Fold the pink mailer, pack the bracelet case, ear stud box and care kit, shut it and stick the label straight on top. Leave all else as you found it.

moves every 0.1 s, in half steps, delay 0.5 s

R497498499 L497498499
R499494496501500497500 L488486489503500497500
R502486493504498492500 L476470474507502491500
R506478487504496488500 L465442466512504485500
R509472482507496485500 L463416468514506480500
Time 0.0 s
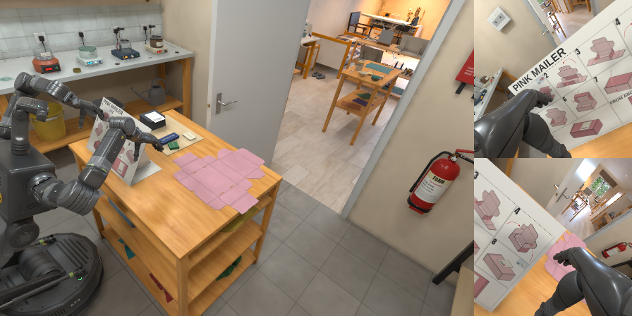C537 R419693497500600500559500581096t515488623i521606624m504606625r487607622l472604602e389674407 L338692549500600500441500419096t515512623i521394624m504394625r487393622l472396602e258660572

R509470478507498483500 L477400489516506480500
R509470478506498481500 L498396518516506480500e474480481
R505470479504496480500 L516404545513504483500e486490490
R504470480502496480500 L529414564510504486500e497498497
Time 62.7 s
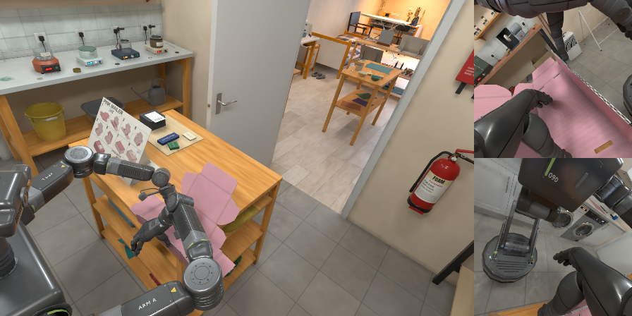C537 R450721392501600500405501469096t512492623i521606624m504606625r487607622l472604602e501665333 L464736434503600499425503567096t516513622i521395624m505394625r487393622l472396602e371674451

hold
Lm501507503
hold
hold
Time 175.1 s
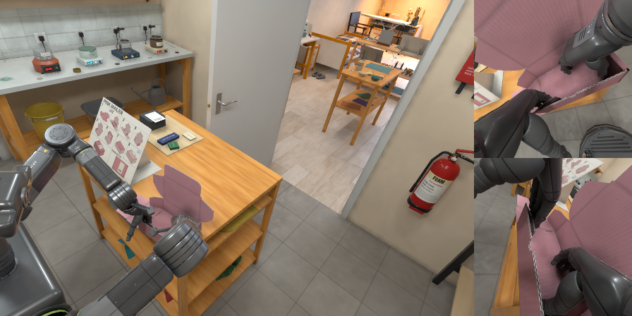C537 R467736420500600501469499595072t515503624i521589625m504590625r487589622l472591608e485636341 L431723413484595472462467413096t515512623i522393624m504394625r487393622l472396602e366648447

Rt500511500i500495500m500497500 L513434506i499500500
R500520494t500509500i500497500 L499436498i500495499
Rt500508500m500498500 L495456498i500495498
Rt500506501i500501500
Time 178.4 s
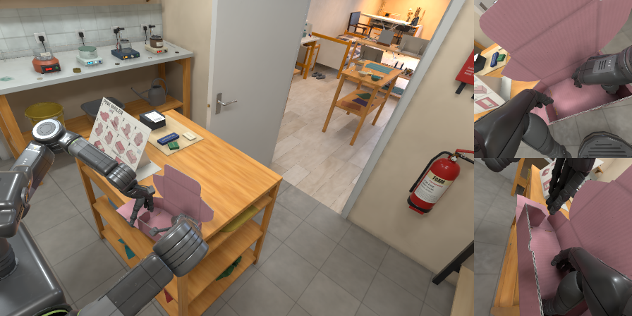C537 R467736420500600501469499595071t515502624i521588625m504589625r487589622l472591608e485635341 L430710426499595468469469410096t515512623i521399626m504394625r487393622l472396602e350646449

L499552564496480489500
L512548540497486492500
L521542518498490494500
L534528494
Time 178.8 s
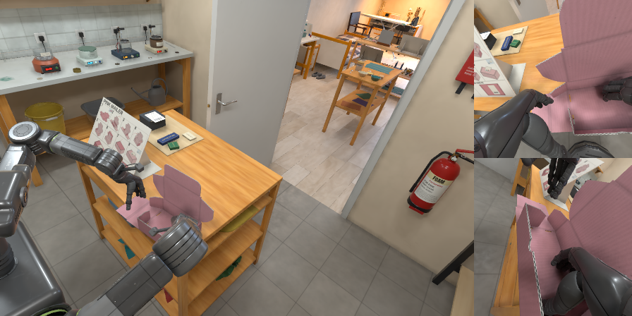C537 R467736420500600501469499595071t515502624i521588625m504589625r487589622l472591608e485635341 L422711444519591462484465408096t515512623i521399626m504394625r487393622l472396602e331654450

L541516477502496499500
L539506461501500504500
L531502449500502506500e549482500
L522498435496504508500
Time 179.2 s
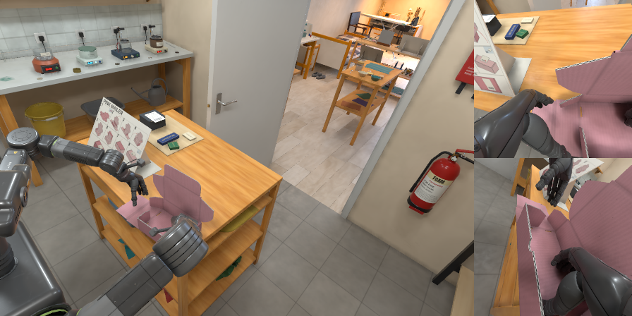C537 R467736420500600501469499595071t515502624i521588625m504589625r487589622l472591608e485636341 L423720454529588462491463408096t515512623i521399626m504394625r487393622l472396602e329660452

L519494428493502505500i500495498
L531494430492500503500i501494498
L549496440
L566498460500494500500i501496499
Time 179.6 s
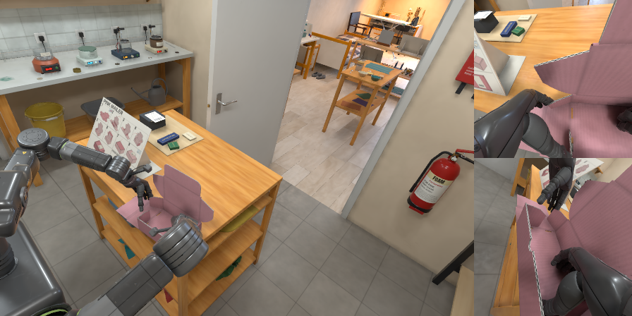C537 R467736420500600501469499595071t515502624i521588625m504589625r487589622l472591608e485635341 L430723448528588462492463407096t515512623i521399626m504394625r487393622l472396602e337659453

L575500478502488499500e584490492
L572502494506482500500e580488487
L560504502508482499500i501501501e569488486
L537502504506488500500i501502501e541496490
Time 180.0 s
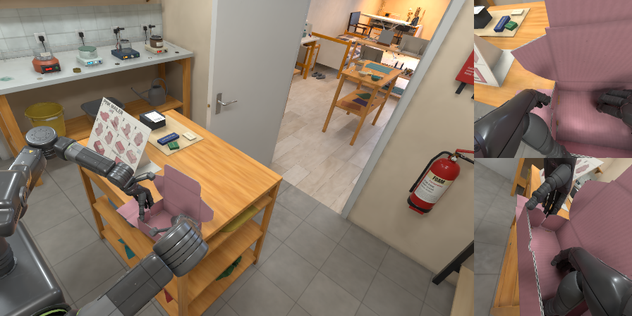C537 R467736420500600501469499595071t515502624i521588625m504589625r487589622l472591608e485635341 L436722435525588459493459409096t515512623i521393624m504394625r487393622l472396602e347656453

L514500497
L499498473497500503500
L492492448493502505500i500501500
L494470447493502505500
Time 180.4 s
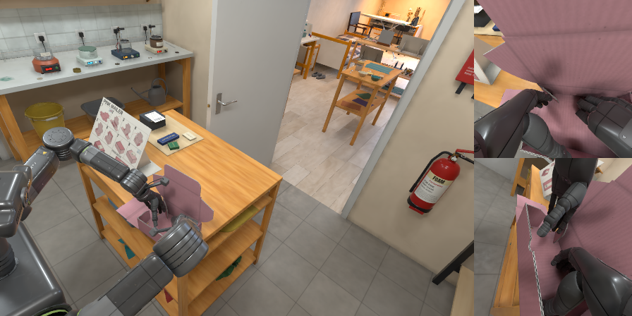C537 R467736420500600501469499595071t515502624i521588625m504589625r487589622l472591608e485636341 L449723433529589465503462407096t515512623i521392623m504394625r487393622l472396602e362655450

L496448463
L500434487498502501500
L500438500e490466491
L502458506e494478494
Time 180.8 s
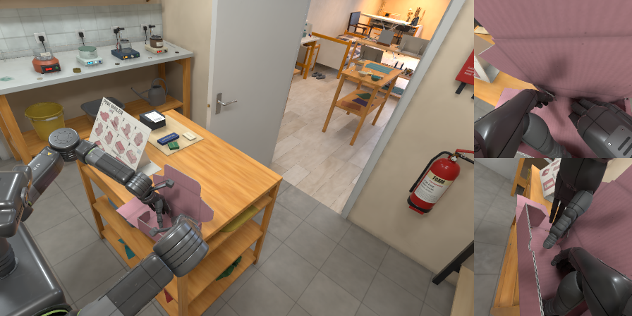C537 R467736420500600501469499595071t515502624i521588625m504589625r487589622l472591608e485636341 L450722429528589464505461408096t515512623i521394624m504394625r487393622l472396602e366654449

hold
hold
L500500500
hold
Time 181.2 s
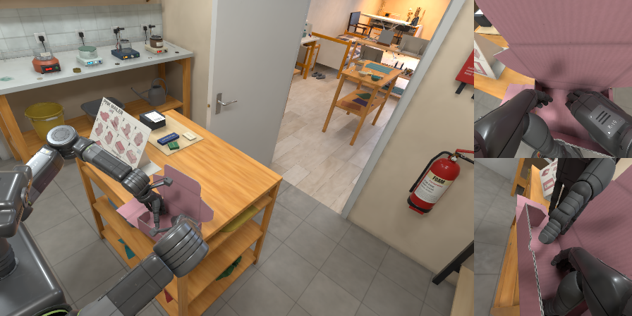C537 R467736420500600501469499595071t515502624i521588625m504589625r487589622l472591608e485636341 L450712424527588462504460409096t515512623i521395624m504394625r487393622l472396602e365649448

hold
hold
hold
hold
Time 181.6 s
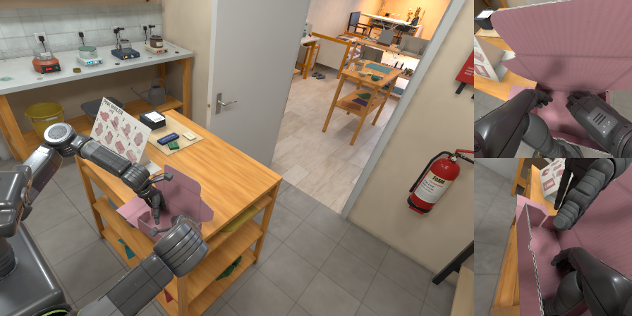C537 R467736420500600501469499595071t515502624i521588625m504589625r487589622l472591608e485636341 L450710425527589462504460409096t515512623i521395624m504394625r487393622l472396602e365648447

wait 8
L482482491504508499500
L461462486509516495500
L436444482511526488500
L420438483510532486500
L410444491507536483500
L406452499503540484500
L405466508497540484500e353538496
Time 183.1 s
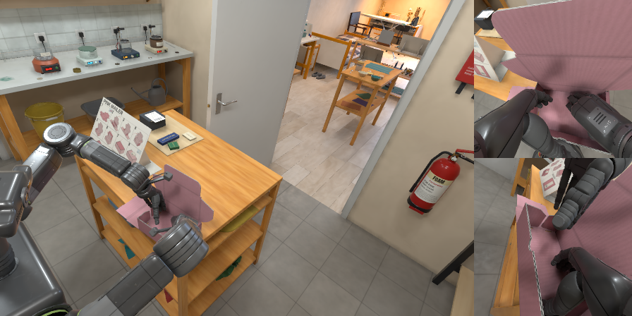C537 R467736420500600501469499595071t515502624i521588625m504589625r487589622l472591608e485636341 L448708424526589463501461408096t515512623i521395624m504394625r487393622l472396602e361646448

L408474515491540486500
L408486522487538488500
L408496528486538490500
L408508534484540491500
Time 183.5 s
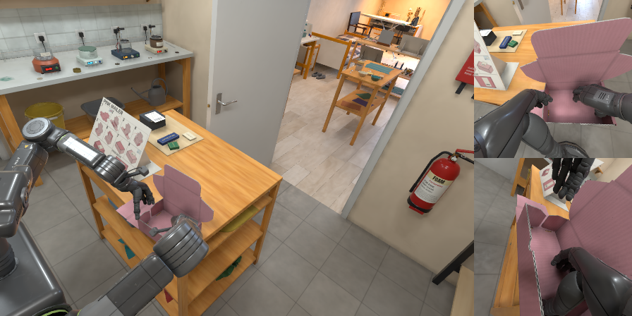C537 R467736420500600501469499595071t515503624i521588625m504589625r487589622l472591608e485636341 L432697422528588462478468408096t515512623i521395624m504394625r487393622l472396602e338647449

L410516540483540493500
L412528546481538494500
L413540549482538496500
L417554552481538494500
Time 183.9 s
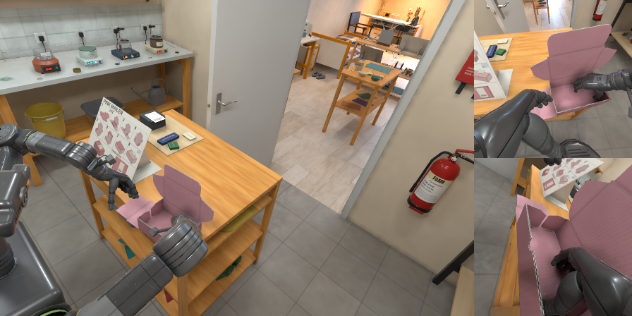C537 R467736420500600501469499595071t515502624i521588625m504589625r487589622l472591608e485636341 L414693424525583451452466419096t515512623i521395624m504394625r487393622l472396602e311659445

L421564553485536493500
L429574552487532492500
L437582552490528489500
L448592550492526484500
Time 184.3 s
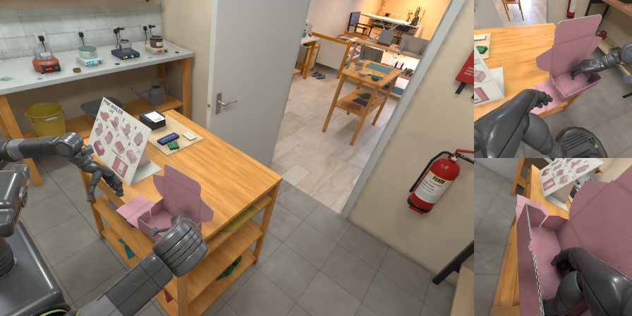C537 R467736420500600501469499595071t515502624i521588625m504589625r487589622l472591608e485636341 L395696431515575436432461438096t515512623i521395624m504394625r487393622l472396602e294671437

L459598546497522478500
L471604540499516473500
L484604533501512468500
L492596526503508467500
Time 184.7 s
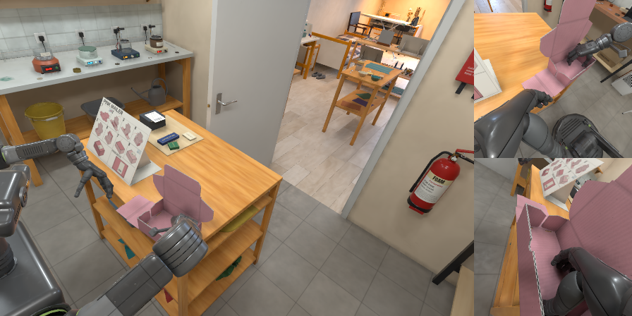C537 R467736420500600501469499595071t515502624i521588625m504589625r487589622l472591608e485636341 L380709441503567426418460460096t515512623i521395624m504394625r487393622l472396602e289675432

L500584519504504469500
L507570513505502471500
L512560504505500473500
L525536491505498483500
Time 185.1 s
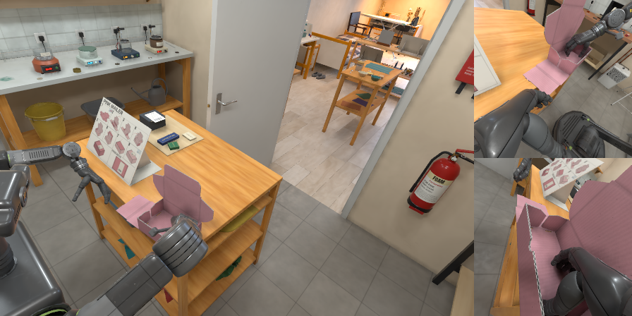C537 R467736420500600501469499595071t515502624i521588625m504589625r487589622l472591608e485636341 L372728449503564424408473473096t515512623i521395624m504394625r487393622l472396602e290677433

L536514477501494496500e505494507
L544490470499494504500e503494501
L541478473500494506500e495492498
L528468482505498507500
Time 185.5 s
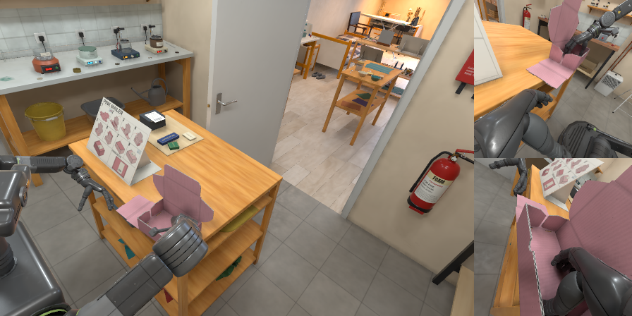C537 R467736420500600501469499595071t515502624i521588625m504589625r487589622l472591608e485636341 L372744453515564425403493475096t515512623i521395624m504394625r487393622l472396602e294679436

L514458493508502506500
L506452500510506503500
L504448501510506503500
L505444496510504503500
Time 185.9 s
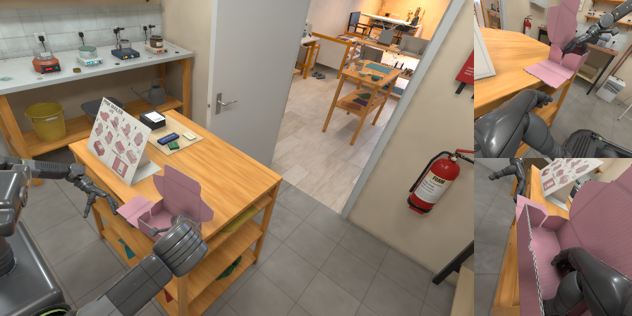C537 R467736420500600501469499595071t515502624i521588625m504589625r487589622l472591608e485636341 L379746449519564426404496472096t515512623i521395624m504394625r487393622l472396602e294678437

L508440493509504501500
L516440492510504499500i500501500
L523446494513506493500t500499500m500501500r500501500l500501500
L527458497518512485500
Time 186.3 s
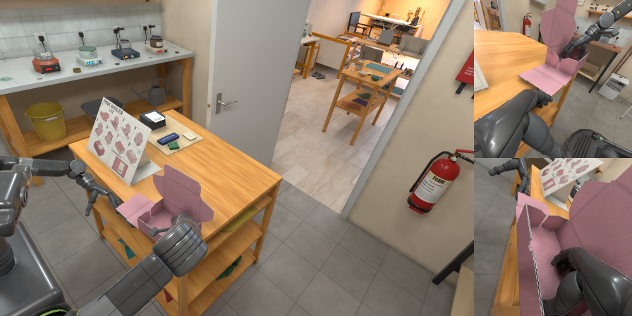C537 R467736420500600501469499595071t515502624i521588625m504589625r487589622l472591608e485636341 L381738448516568429404495474096t515512623i521395624m504394625r487393622l472396602e292677435

L528472501521518476500m500501500r500501500
L528480507522520471500i501500500l500502501
L529486511521520469500t500498501i501504502m500502500r500502500l500502502
L530488513523520469500i500506502
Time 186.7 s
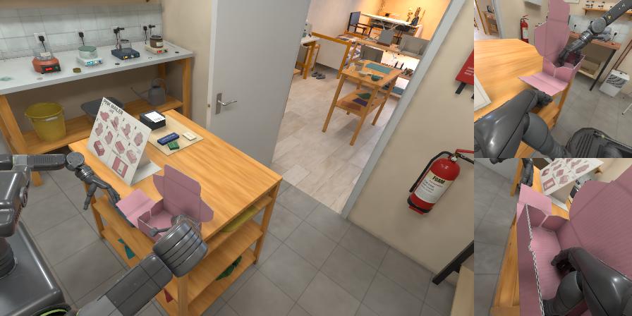C537 R467736420500600501469499595071t515502624i521588625m504589625r487589622l472591608e485636341 L383728447514573433403496475096t515512623i521396624m504394625r487393622l472396602e290676433

L532490514523520469500t500497501i500505502m500503500r500503500l500502501
L533492516523520469500i500500501l500501500
L536494517521520469500t500497501i500498499m500502500r500502500
L536496517522520471500t500495501r500502500l500499500
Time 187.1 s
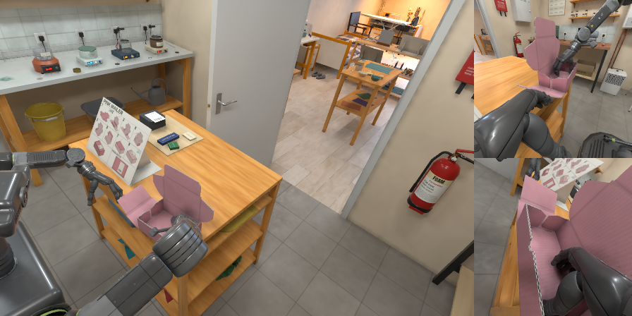C537 R467736420500600501469499595071t515502624i521588625m504589625r487589622l472591608e485636341 L388723448519579442402514487096t515511623i521398625m504395625r487395622l472398603e292676435

L537496515524520471500t500489502i500501500m500501500r500503500l500501501e531494523
L536496513523520469500t500480503i500505501m500503500e530500519
L536496513523520469500t500479502i500506501m500504500r500503500l500503502e527516516
L535498509524520471500t501474499i500509500m500506500e524532513
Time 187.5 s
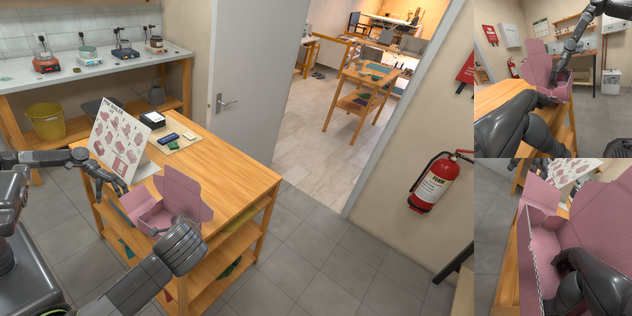C537 R467736420500600501469499595071t515502624i521588625m504589625r487589622l472591608e485636341 L394721451529583451406535504093t515508624i521402627m504399625r487398622l472400604e296676438

L533498503522518471500t501483498i500506499r500503500l500503501e526536514
L532496500518516473500t501488498i500504499m500504500e520538508
L530496496511512477500t500490496i500504497m500507499e520536508
L530496494504506482500t500500499i500501498m500504500r500501500l500498499e517534505
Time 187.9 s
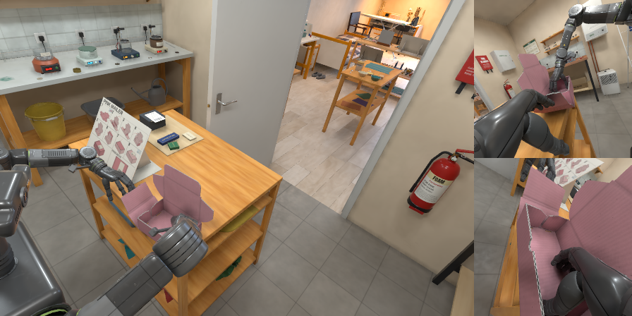C537 R467736420500600501469499595071t515502624i521588625m504589625r487589622l472591608e485636341 L401720455540582459417551523072t515493627i521410628m504403626r487401622l472400605e302677442

L528496490497502486500t499512500i500499498m500505500r500509500l499502501e513534502
L525494487493500487500t499526501i500490499m500498500r500506500l500502501e510536499
L524494483492500488500t499512500i500502499m500508500r500515500l500508502e508538497
L526494478488500485500t499509499i500499499m500503500r500506500l500504501e509544495
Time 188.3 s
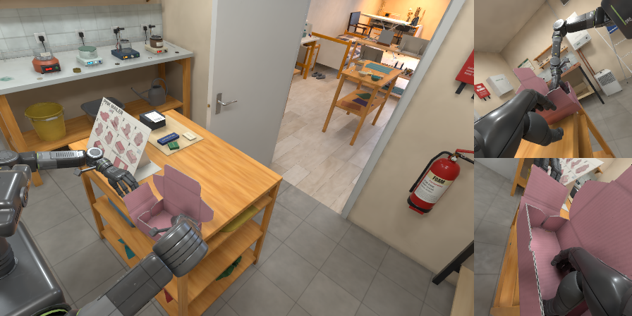C537 R467736420500600501469499595071t515502624i521588625m504589625r487589622l472591608e485636341 L407720456551579465432561540042t516471625i521419628m504410626r487404621l473406608e306684444

L533492474488500483500t500507500i500497500m500498500r500499500l500499500e513552493
L545492465486500479500t500507500m500493500e521560493
L556496459486500479500m500492500e530564494
L561500457490500484500i500498500e538564493
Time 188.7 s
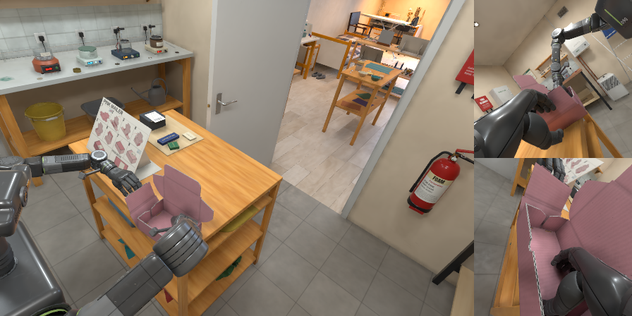C537 R467736420500600501469499595071t515502624i521588625m504589625r487589622l472591608e485636341 L412719454558573463439568540055t515485625i521416626m504415625r488411622l473409609e308691444

L562504459495500491500m500499500e542560492
L557508463501500502500i501498500e539546495
L550514468508500510500t500499500i501500500m500502500r500501500l500502500e534528499
L536514477514500523500t500495500i500501500e525506506
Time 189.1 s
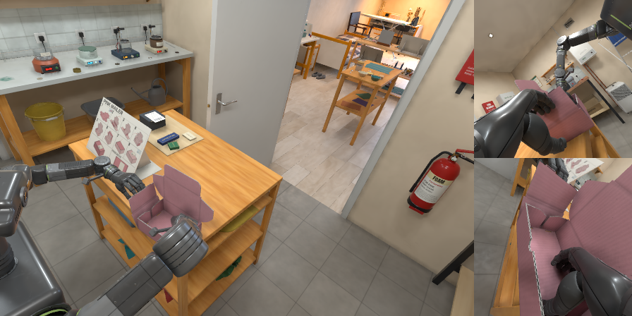C537 R467736420500600501469499595071t515502624i521588625m504589625r487589622l472591608e485636341 L420717449566562457448578534064t515493625i521414626m504414625r488413622l473410609e312701443

L526510483521500531500t500490500i500505500m500501500r500503500l500503500e518482515
L517510488523500536500t501481498i499510499m500504500
L514510491526500538500t501480498i500511499m500506500r500504500l500503500
L513510493525502536500t500505500i500501500m500503501
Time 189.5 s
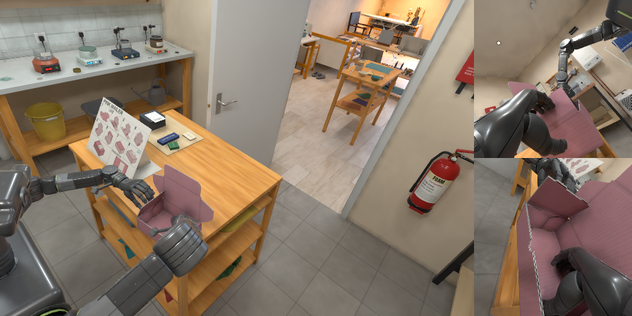C537 R467736420500600501469499595071t515502624i521588625m504589625r487589622l472591608e485636341 L431718441568558456451581532065t515493624i521413626m504413625r488412622l473410609e319711442

L513510493525504536500t499504500i501500500m500500501l500503500
L511512494523506534500t499509500i500500501m500503500r500503500l500503500
L509514497523506534500t500502500i500501500m500501500l500503500
L506516500525506534500t500493500i500504500m500502500r500506500l500505500
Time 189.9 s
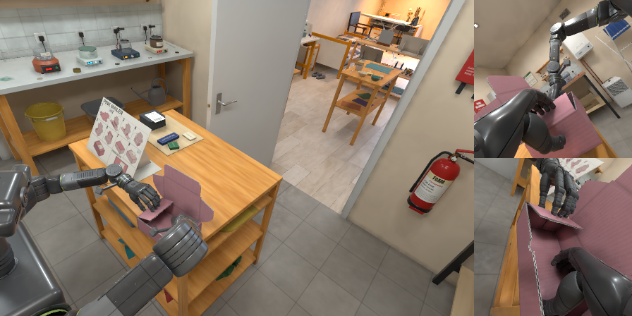C537 R467736420500600501469499595071t515502624i521588625m504589625r487589622l472591608e485636341 L435721439552578466435562543046t516479624i521420625m504417625r488416622l473414609e323705446

L504520501526508533500m500501500r500505500
L501526504526510531500t500492500i500503500m500502500r500505500l500504500
L499534504524512532500t500495500i500504500m500503500r500504500l500503500e544476510
L496538506522510526500t500496500i500505500r500503500l500503500
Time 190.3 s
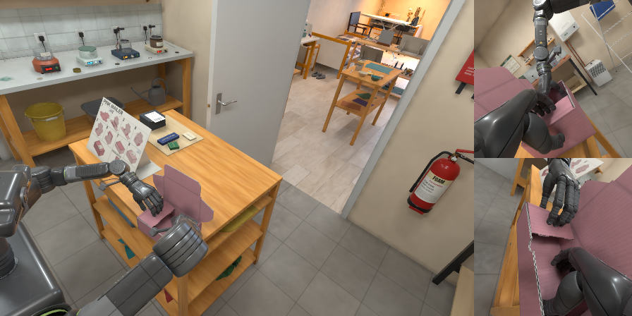C537 R467736420500600501469499595071t515502624i521588625m504589625r487589622l472591608e485636341 L436724438534591476425542552051t515485624i521420626m504419625r488419622l473418609e330699450

L494538506518508521500t500505500i500502500m500503500r500499500l500499500
L495526504511506513500i500502500
hold
L498502501m500501500
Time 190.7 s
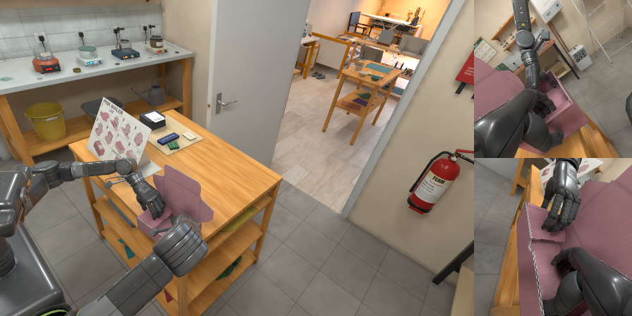C537 R467736420500600501469499595071t515502624i521588625m504589625r487589622l472591608e485636341 L435728439513599490422516561041t515477624i521422625m504421625r488425622l473423609e338694452

Li499504500m500502500
Li499505500
Lt500496501i500501500m500501500r500505500l500505500
hold
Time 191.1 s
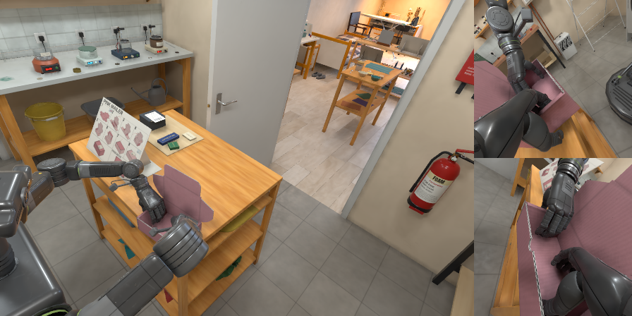C537 R467736420500600501469499595071t515502624i521588625m504589625r487589622l472591608e485636341 L434734440500600500425500566043t515480624i521422625m504423625r488425622l473423609e342693453

Lt500496500r500505500l500505500
Lt500494500i500501500r500500499l500505500
Ll500505500
Lt500495500l500505500
Lt500495500i500501500l500505500
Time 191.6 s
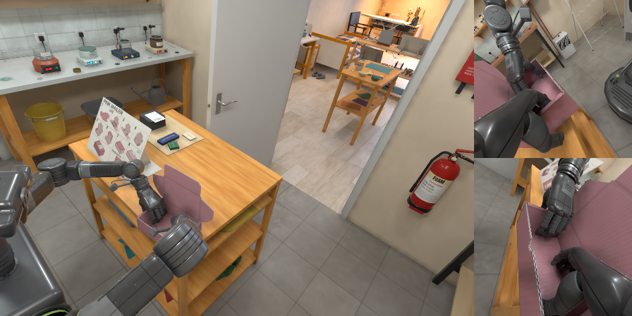C537 R467736420500600501469499595071t515503624i521588625m504589625r487589622l472591608e485636341 L434734440500600500425500566041t515479625i521421626m504423626r488427622l473426609e342693453

Lt500495500m500501500r500499500l500505500
Lt500496500i500501500l499500500
Lt500495500l500499500
Lt500496500
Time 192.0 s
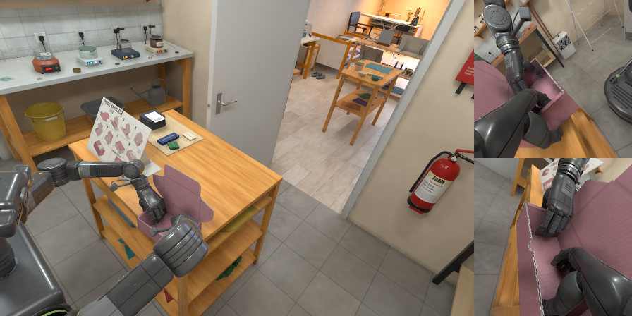C537 R467736420500600501469499595071t515502624i521588625m504589625r487589622l472591608e485636341 L434734441500600500425500566036t515473625i521421626m504423626r487426621l473432609e342693453

Lt500496500i500501500
Lt500495500m500501500
hold
Lt500495498i500504500m500503500l500493500
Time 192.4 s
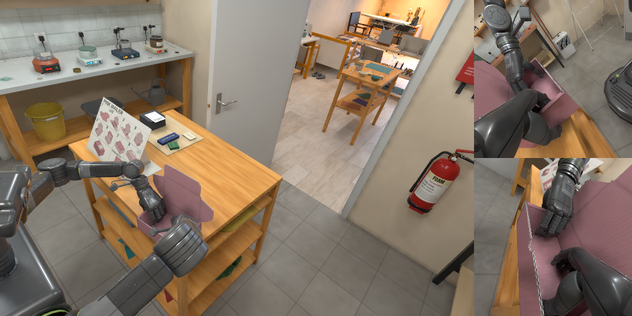C537 R467736420500600501469499595071t515502624i521588625m504589625r487589622l472591608e485636341 L434734441500600500425500566031t515467625i521420626m504423626r487426621l472433609e342693453

Lt501483492i500511498m500506498r500502500
Lt503472486i500518497m500510497r500503500l500494500
Lt504470484i500519496m500511497r500504500
Lt503471486r500504500l500501500
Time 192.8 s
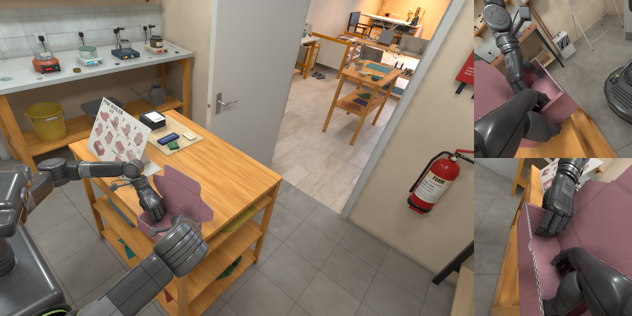C537 R467736420500600501469499595071t515502624i521588625m504589625r487589622l472591608e485636341 L434734441500600500425500566027t515464625i521420626m504423626r487425621l473433609e342693453

Li499517497r500504499
Lr500504499
Lr500501500
hold
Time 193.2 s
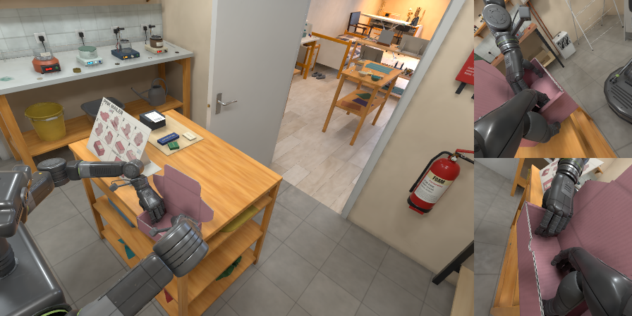C537 R467736420500600501469499595071t515502624i521588625m504589625r487589622l472591608e485636341 L434734441500600500425500566022t516460623i521423625m504425624r487427621l473426609e342693453

Lt504475487i500511498m501503500r500498501
Lt504477489m500504500r500502500l500501500
Lt501490496i500504499m500502499r500501500
Lt500501500i499500500m499500500r500500499l500499500
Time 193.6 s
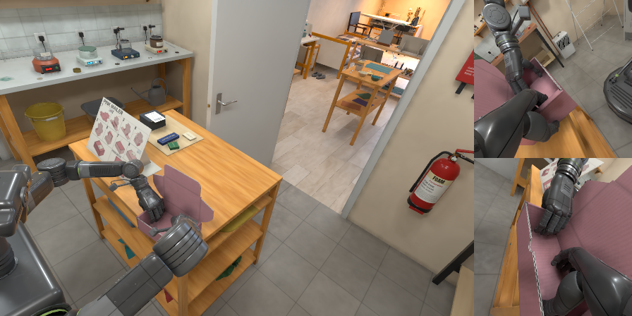C537 R467736420500600501469499595071t515502624i521588625m504588625r487589622l472591608e485636341 L433735441499600500425500566014t515457623i521428624m504430624r487431621l473427609e341693453

Lt500501500i499499500m500498500r500498500l500498500
Li500498500
Lt500499499r500500501l499500500
Li501500500m500501500r500502500l500502500
Lt500497499i500502500m500503500r500503500l500503500
Li500504500m500504500
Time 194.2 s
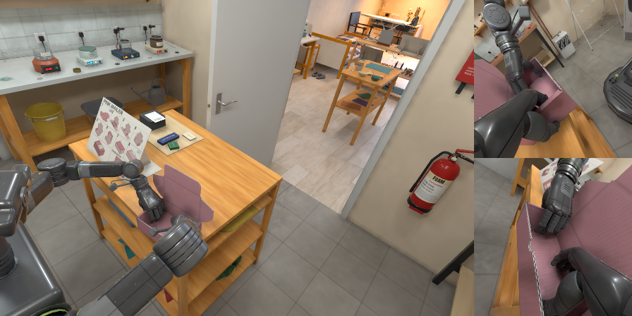C537 R467736420500600501469499595071t515502624i521588625m504589625r487589622l472591608e485636341 L433735441499600500425500566016t515460623i521428624m504430624r487431621l473427609e342693453

Li500504500m500504500
Lt499495499i500504500m500504500l500501500
Lt499495498i500504500m500503499
Lt499494498
